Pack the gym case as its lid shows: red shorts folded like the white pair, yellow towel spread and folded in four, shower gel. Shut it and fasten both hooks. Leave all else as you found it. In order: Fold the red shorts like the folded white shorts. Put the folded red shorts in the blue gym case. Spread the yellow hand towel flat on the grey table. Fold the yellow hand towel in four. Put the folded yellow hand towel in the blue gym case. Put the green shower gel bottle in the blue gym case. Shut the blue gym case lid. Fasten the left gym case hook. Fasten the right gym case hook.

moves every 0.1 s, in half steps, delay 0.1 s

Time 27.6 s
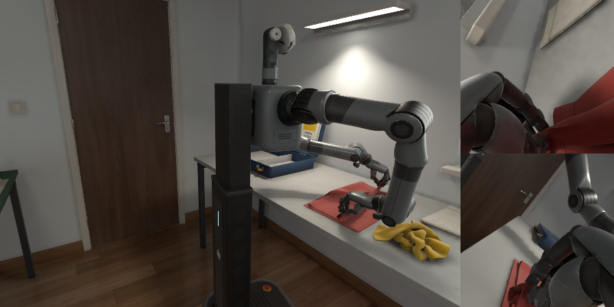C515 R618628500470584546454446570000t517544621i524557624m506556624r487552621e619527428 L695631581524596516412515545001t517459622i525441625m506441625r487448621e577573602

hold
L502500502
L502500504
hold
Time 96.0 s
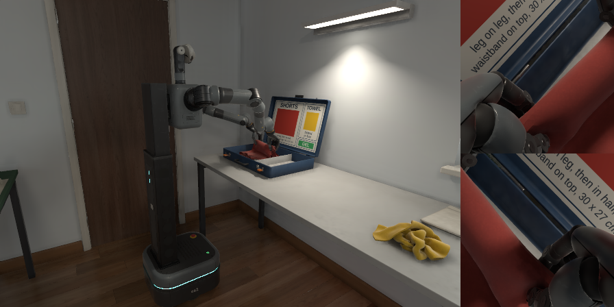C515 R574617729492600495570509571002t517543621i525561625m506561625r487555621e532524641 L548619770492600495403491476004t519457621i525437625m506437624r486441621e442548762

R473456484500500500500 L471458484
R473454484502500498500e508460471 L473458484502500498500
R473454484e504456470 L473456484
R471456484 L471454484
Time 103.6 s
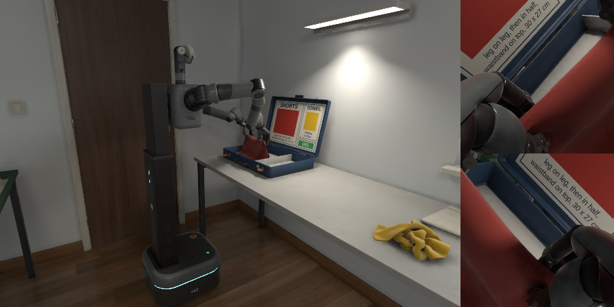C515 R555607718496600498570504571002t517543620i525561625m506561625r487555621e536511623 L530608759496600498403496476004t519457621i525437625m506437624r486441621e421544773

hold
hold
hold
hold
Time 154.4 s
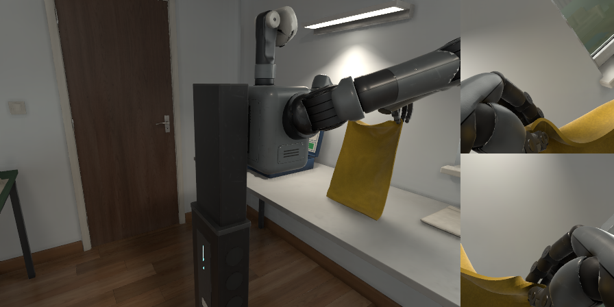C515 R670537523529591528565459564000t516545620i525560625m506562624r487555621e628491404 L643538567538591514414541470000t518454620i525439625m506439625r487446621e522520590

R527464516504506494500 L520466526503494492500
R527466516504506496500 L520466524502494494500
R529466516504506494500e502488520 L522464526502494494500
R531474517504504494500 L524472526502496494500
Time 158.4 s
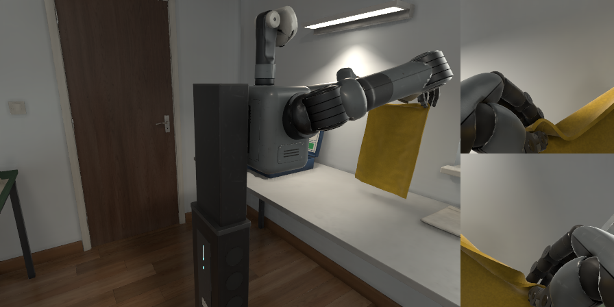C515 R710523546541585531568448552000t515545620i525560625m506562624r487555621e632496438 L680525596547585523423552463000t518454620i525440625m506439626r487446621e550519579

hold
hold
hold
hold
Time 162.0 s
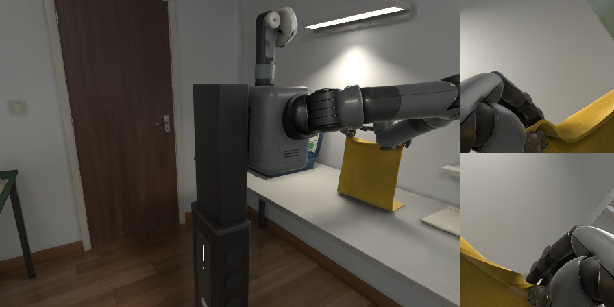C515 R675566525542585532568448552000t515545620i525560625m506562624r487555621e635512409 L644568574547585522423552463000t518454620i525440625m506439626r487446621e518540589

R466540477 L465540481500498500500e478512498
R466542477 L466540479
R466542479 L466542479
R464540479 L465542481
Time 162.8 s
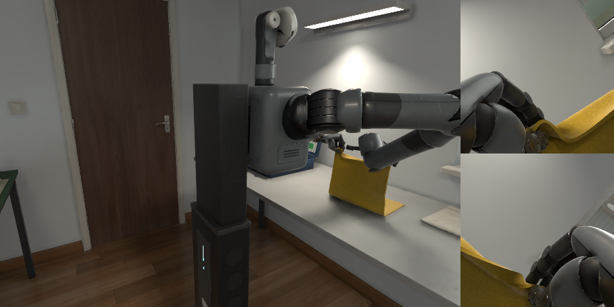C515 R659584515542585532568448552000t515545620i525560625m506562624r487555621e634520405 L629585564547585523424552462000t518454620i525440625m506439626r487446621e508547587

R466542477 L465542481
R466540479 L467540481e482512495
R466540479 L466540479e484510495
R466540479 L466540479
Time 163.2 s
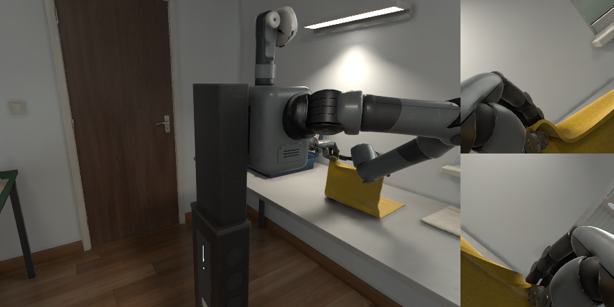C515 R653592511542585532568448552000t515545620i525560625m506562624r487555621e634524404 L622593560547585522423552462000t518454620i525440625m506439626r487446621e504550586

R466540477 L466540479
R464540477e496526500 L465542481
R464540477e498520502 L465542481
R466540479 L466540479
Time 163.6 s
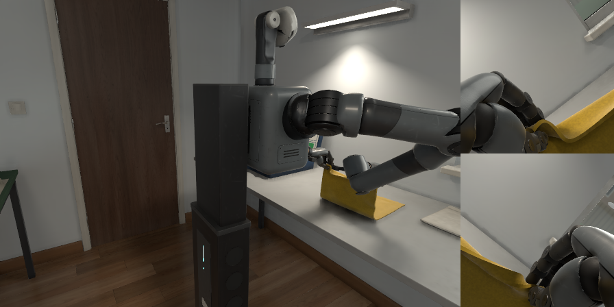C515 R644602506542585532568448552000t515545620i525560625m506562624r487555621e633531403 L614603555547585522423552463000t518454620i525440625m506439626r487446621e499554583

R466542479 L466540479
R466540479 L466542479
R466540477 L468540479
R466540477e494528503 L466540479e489512491
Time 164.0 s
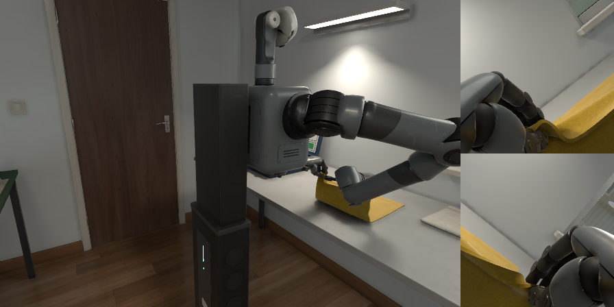C515 R637610502542585532568448552000t515545620i525560625m506562624r487555621e632536403 L607611551547585522423552463000t518454620i525440625m506439626r487446621e496557581

R466538477500502500500e496526506 L466540479
R466538479 L465540481
R466540479 L465540481
R464540479 L466540479
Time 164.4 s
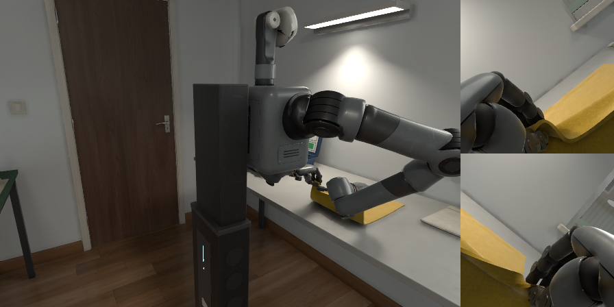C515 R629619497542585532568448551000t515545620i525560625m506562624r487555621e630544404 L598621546547585522423552463000t518454620i525439625m506439626r487446621e492561578

R466538477 L466540479502500500500
R466538477e490528503 L466538479
R468538479e490526505 L468536479
R479524488e494516503 L479524488
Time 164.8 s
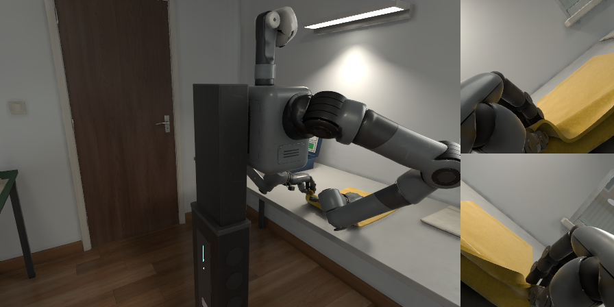C515 R622627492542585532568448551000t515545620i525560625m506562624r487555621e628550404 L592628541547585523423553463000t518454620i525439625m506439626r487446621e489564576

hold
hold
hold
hold
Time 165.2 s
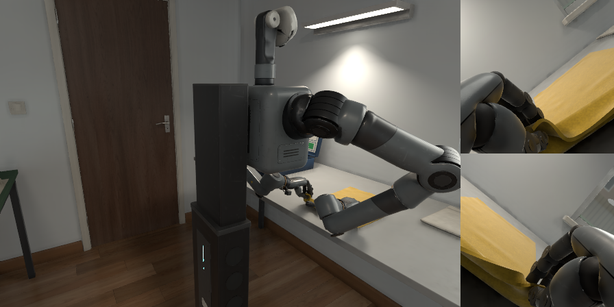C515 R619630491542585532568448551000t515545620i525560625m506562624r487555621e628552405 L589631540547585523423552463000t518454620i525439625m506439626r487446621e488565575

R491504493502500496500 L492504497502498496500
R481510486507498493500 L485510493505498490500
R477514484509498491500 L481512488505500488500
R479512486507500489500t505519491i498482493m500493497 L481510488505500488500
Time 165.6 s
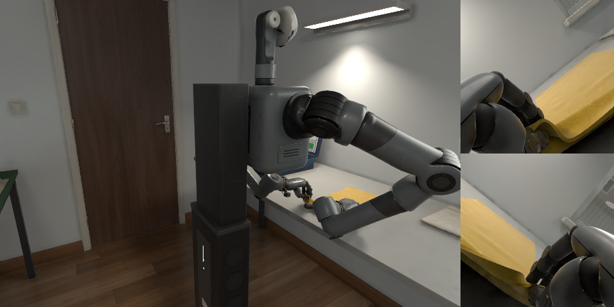C515 R617631490544583534566445551000t515545620i525560625m506562624r487555621e626554405 L588632539550583525425556463000t518454620i525439625m506439626r487446621e488566574

R487506493t504514495i499485495m500495498 Lt501486494i499515495m500510496r500499500
R496500500t503511496i499487496 L498500500t499502500i500506498m500504498r500495500
R502496500t503506498i499490497m500496499r500502500 Lt499512503i500500499m500500499r499493500
R502496500t502496500i500496498m500498499r500504500 L502496500t498513503i500500499
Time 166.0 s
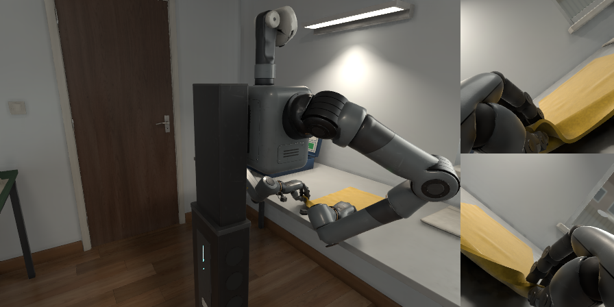C515 R615632488548580536563440549000t515544621i525560625m506562625r487555621e625557405 L585633538554580526428560465000t518456621i525440625m506439626r487444621e487568572

R502496500t501486502i500503499m500502500r499508500 L502494500t499517503i501494501m500496500r499493500
R502496502502500500500t501488503i500501500m500499500r500505500 Lt499508501i500496501m500497500r500497500
R502496502t501484502i501508500m500506500r499508500 L502496502t500508500i501493501m500494500r499493500
R502496502t500494501i500504500m500502500r500503500 L502496502t500501500i500499500m500498500r500498500
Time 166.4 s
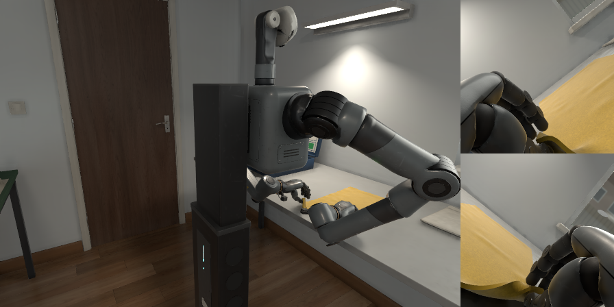C515 R615631488548580537563440549011t517534623i525561624m506562624r486561621e625557405 L586633538554580526428560465018t517471624i525436625m506437625r486437621e487567573

Rt500492500i501508500m500508500r499508500 L502496500t500505500i501494500m500494500r499493500
R502496500t500499500i500502500m500502500r500502500 L502496500t500501500i500498500m500498500r500498500
R502496500t500494500i501506500m500507500r499507500 L502496500t500506500i501493500m500493500r499493500
R502496502t500499500i500501500m500502500r500502500 L500496502t500501500i500499500m500499500r500499500
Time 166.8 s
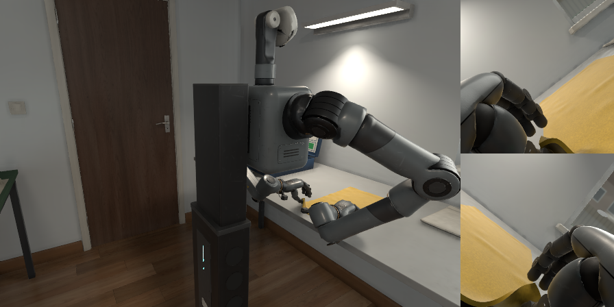C515 R616631489548580537563440548026t517525624i525568625m506568625r486568621e625557404 L586632538554580526428560465027t516475624i525432625m506432625r485431621e487567573

R502496502t500493500i501507500m500507500r499507500 L500496502t500506500i501494500m500494500r499494500
R500496500t500498500i500502500m500501500r500502500 L500496500t500501500i500499500m500499500r500499500
R489496493t500493500i501507500m500506500r499506500 L489496493t500507500i501494500m500493500r499494500
R479494484t500498500i500501500m500501500r500501500e500502498 L477494488t500502500i500499500m500499500r500499500e492496501
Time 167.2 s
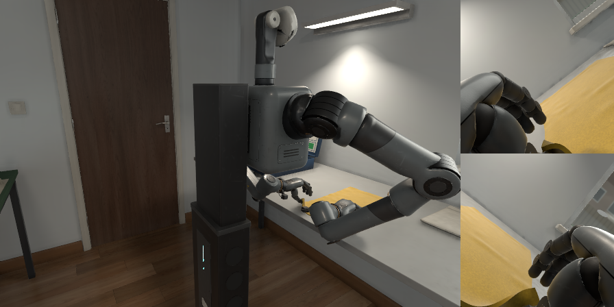C515 R616630489548580537563440548036t517521624i526573625m506573625r485573621e625556404 L586631538554580526428560465035t516479624i526427625m506427625r485427621e487567573

R474494480t500493500i501506500m500507500r499506500e498502498 L471494484t500507500i501494500m500494500r499494500e490494501
R475494482t500498500i500501500m500502500r500502500e495504492 L471494484t500501500i500499500m500499500r500499500e488496499
R475494482t500493500i501507500m500507500r499507500e488510481 L469496485t500506500i501494500m500494500r499494500e486496497
R479490484498500500500m500505500e484510471 L475492488t500506500i501494500m500494500r499495500
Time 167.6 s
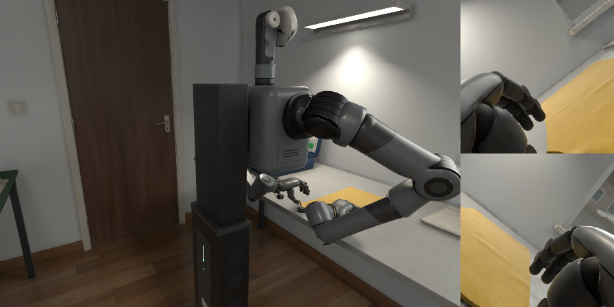C515 R611629485548580537563440548045t517516624i526577625m506578625r485578621e625557403 L581630535554580526428560465045t516484624i526423625m506423625r485422621e484566573

R498472496493500507500 L496472498495500508500
R519452512489500515500r500502500 L517450509493500517500
R528442520489500517500i500501500 L529438518490500519500
R528442520489500517500e521438486 L529438518490500519500
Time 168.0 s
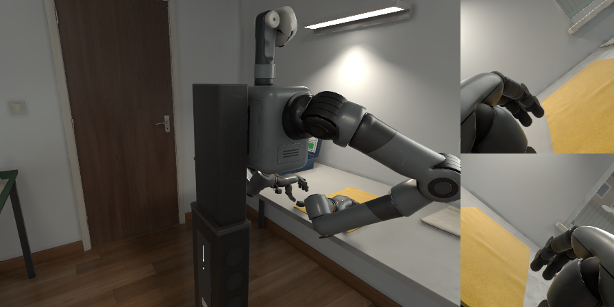C515 R610623484543584533567446551055t516511624i527582625m506583625r484582621e624553397 L579624535549584524425555463056t516489624i527417625m506417625r484418621e482562575

R529440518487500517500e519436490 L529436516490500519500
R527444516487500515500e515440489 L525442514491500517500
R515464509493500509500 L515462507495500512500
R504488502
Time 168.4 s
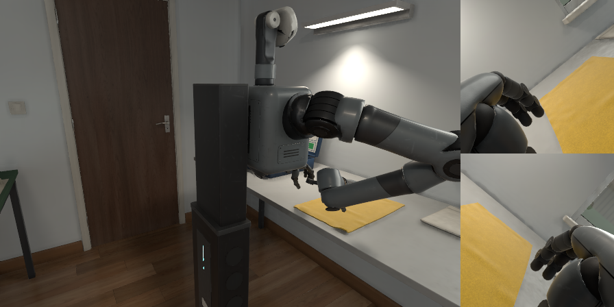C515 R616611488532592524573460556055t516511624i527583625m506583625r484583621e628540395 L585611538536592517418540459056t516490624i527417625m506417625r484417621e484554580

L500498500
hold
B501500500
B510500500
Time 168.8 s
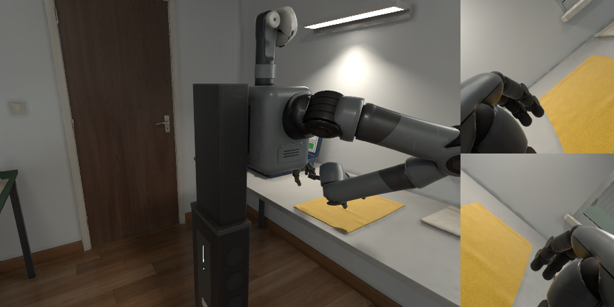C515 R616609488531592524573461556055t516511624i527583625m506583625r484583621e628538394 L586609539534592517417538459056t516490624i527417625m506417625r484417621e485553581

B524500500
B536500500
B537500500
B528500500
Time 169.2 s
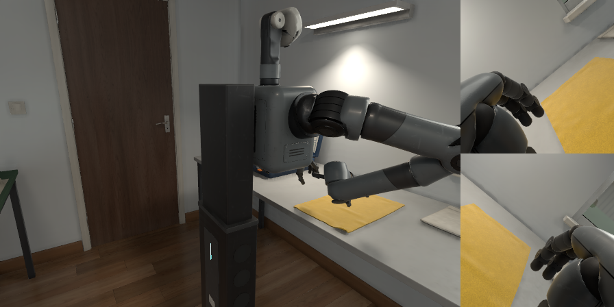C515 R623609492531592524573461556056t516511624i527583625m506583625r484583621e636538399 L593609543535592517418539459056t516490624i527417625m506417625r484417621e493553585

B513500500
hold
hold
hold
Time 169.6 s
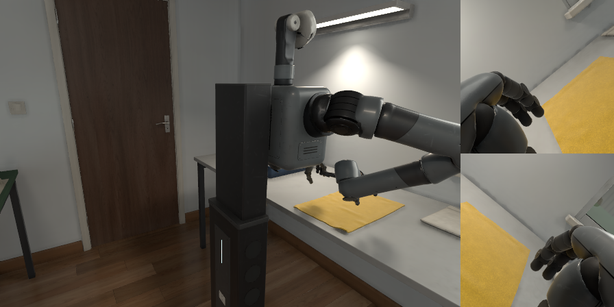C515 R630609496531592524573461556056t516511624i527583625m506583625r484583621e643538402 L600609547535592517417539459056t516490624i527417625m506417625r484417621e499553589

hold
hold
hold
hold
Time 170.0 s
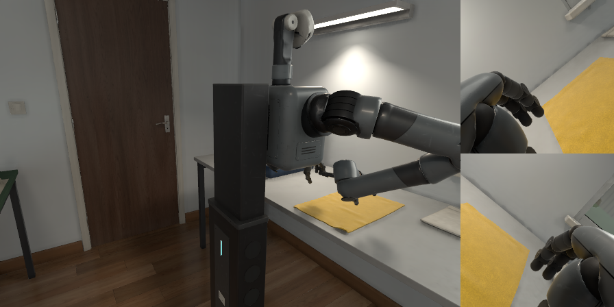C515 R631609497531592524573461556056t516511624i527583625m506583625r484583621e643538402 L600609547534592517417538459056t516490624i527417625m506417625r484417621e499553589

hold
hold
R534506525496500506500t500499500i500501500m500501500r500501500 L532504523496498506500t501501500i500499500m500499500r500498500
R566508546491500511500 L563508541493496511500
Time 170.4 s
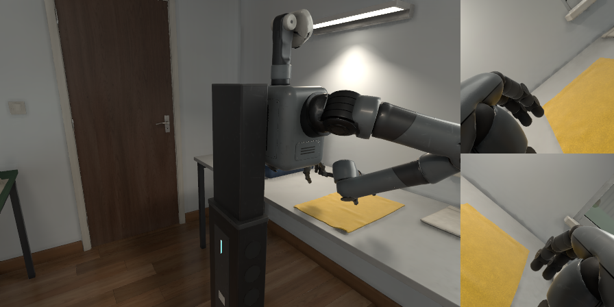C515 R631609497530592523573462556056t516511624i527583625m506583625r484583621e643538403 L600609547534593517417538459056t516490624i527417625m506417625r484417621e501554589

R578508555491502513500e517474532 L574510548493494513500
R576508554491502511500r500501500e519476540 L572510550493494513500
R574506554491500511500e517478538 L570506548491496513500e555494513
R574506552493500513500e515480539 L568506548491496513500e557492511
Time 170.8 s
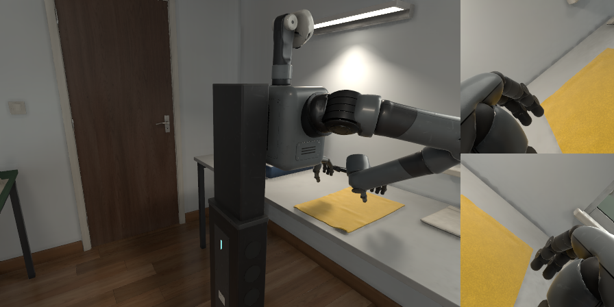C515 R646611507523596517577471557057t516510624i527583625m506584625r484584621e646534409 L614612557525596513416528454058t517490624i527416625m506416625r484416621e509555591

R574506552493502511500 L568508548493494513500e558498507
R576506552491502511500 L572508548493494511500e560500503
R576508552491500511500 L572506548493494511500
R574506552491500511500 L570508548493494513500
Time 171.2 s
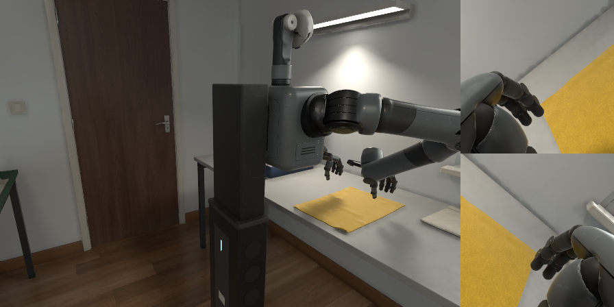C515 R664613520513599509580484559057t516510624i527584625m506584625r484584621e650529421 L631614569514599507416515449058t517490624i527416625m506416625r484416621e526554592

R574508552491502511500 L570508548493494513500
R574508552491502511500e504490571 L570508548493496511500
R574510552493502511500e500492572 L568512548493496511500
R572516552493500509500e494500574 L566520546493496509500
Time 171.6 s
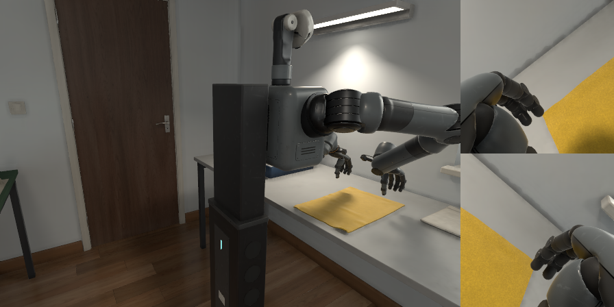C515 R678615530504600503581495559057t516510624i527584625m506584625r484584621e651528432 L645616578504600503417505445058t517490624i527416625m506416625r484416621e537554591

R568532546493500507500 L563532541495496508500
R563546539496500506500 L559544539498496506500
R563556537498502504500 L557548537498498504500
R557554533498502502500 L553546533498498502500
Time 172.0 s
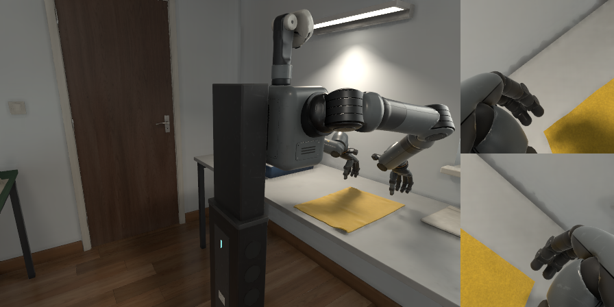C515 R695622542497600498581504559057t516510624i527584625m506584625r484584621e646535454 L660624588496600498418496443058t517490624i527416625m506416625r484416621e555555583

R534532521498500500500 L532530521
hold
L496500500
R498500496
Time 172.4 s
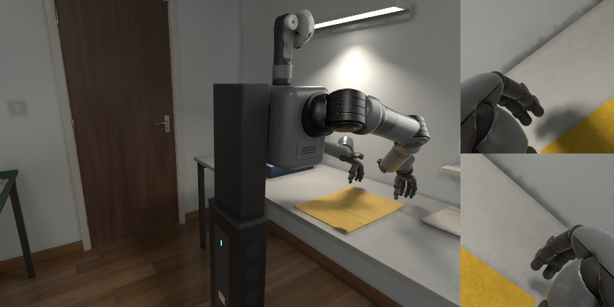C515 R701628546496600497581505558057t516510624i527584625m506584625r484584621e643540461 L666629592496600497419494442058t517490624i527416625m506416625r484416621e560556579

R500502498
L502502502
hold
hold
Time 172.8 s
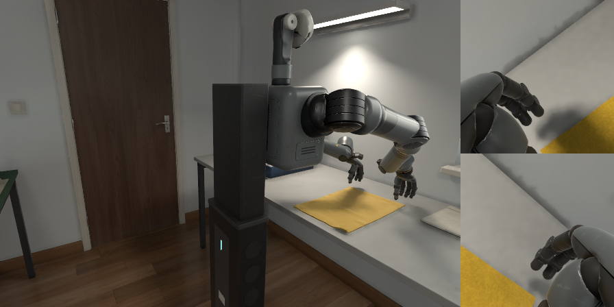C515 R701628545496600497581505558057t516510624i527584625m506584625r484584621e642540461 L666629592496600497419495442058t517490624i527416625m506416625r484416621e560556579

R500500498
hold
hold
hold
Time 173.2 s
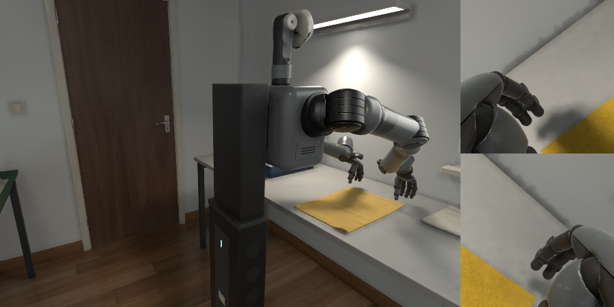C515 R701628545496600497581505558057t516510624i527584625m506584625r484584621e642540461 L666629592496600497419495442058t517490624i527416625m506416625r484416621e560556579

R496514500 L490516499500498500500e496500504
R492526497500498500500 L482532497500494500500
R492528497 L484534497
R496524498 L492530497
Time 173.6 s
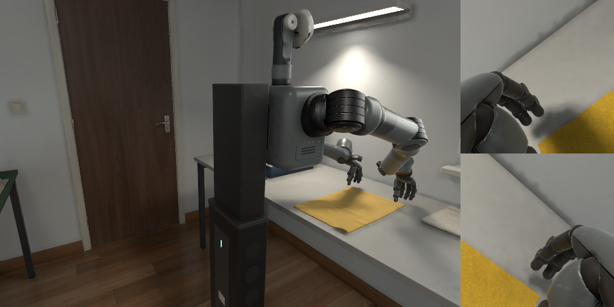C515 R700631545496600497581505559057t516510624i527584625m506584625r484584621e642542461 L664633591496600497420495440058t517490624i527416625m506416625r484416621e559557579

R498520498 L498522500
R500516500 L500516498
R500508500 L500508498
hold
